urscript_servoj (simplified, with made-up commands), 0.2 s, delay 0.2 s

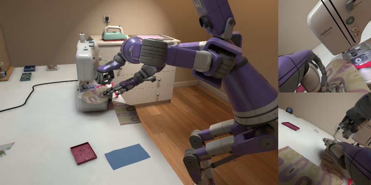R joints 116 4 -100 89 -147 41 -111, 527 234 785, 14 29 -95, 66 68 31, 29, tips 56 104 74, 27 143 96, 5 153 101, -18 145 97. L joints -37 135 67 101 54 -94 104, 608 299 879, 6 20 -98, -63 -75 -19, 0, tips 18 -38 107, 20 -52 108, 7 -45 64, -10 -42 56. Torso joints 279. Camera 90 1083 1277, 34 -84 -42, -92 -40 4
right: servoj([2.0325, 0.0633, -1.7420, 1.5589, -2.5583, 0.7124, -1.9444])
right: rq_move(177)
right: set_thumb([0.056, 0.104, 0.074])
right: set_index([0.027, 0.143, 0.096])
right: set_middle([0.005, 0.153, 0.101])
right: set_ring([-0.018, 0.145, 0.097])
left: servoj([-0.6492, 2.3477, 1.1744, 1.7603, 0.9496, -1.6422, 1.8229])
left: rq_move(255)
left: set_thumb([0.018, -0.038, 0.107])
left: set_index([0.020, -0.052, 0.108])
left: set_middle([0.007, -0.045, 0.064])
left: set_ring([-0.010, -0.042, 0.056])
set_torso([0.279])

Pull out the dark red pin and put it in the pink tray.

right: servoj([2.0507, 0.0495, -1.7537, 1.5215, -2.4900, 0.6937, -1.9791])
right: rq_move(182)
right: set_thumb([0.056, 0.104, 0.075])
right: set_middle([0.004, 0.150, 0.107])
right: set_ring([-0.018, 0.140, 0.103])
left: servoj([-0.5947, 2.0169, 1.1464, 1.8742, 0.9334, -1.4710, 1.6030])
left: set_thumb([0.019, -0.044, 0.104])
left: set_index([0.020, -0.047, 0.105])
left: set_middle([0.007, -0.044, 0.064])
